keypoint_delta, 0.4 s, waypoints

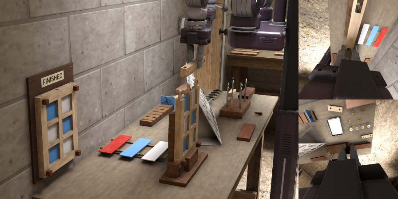R 321 338 2501, 1 100 0, 37 0 93, 15. L 162 324 1600, 1 100 2, -92 0 40, 22. Base. Camera 710, 0 27 96, 100 -1 0

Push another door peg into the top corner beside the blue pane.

R500500500505500514495500487 L499529473507501494493500502 B500500500
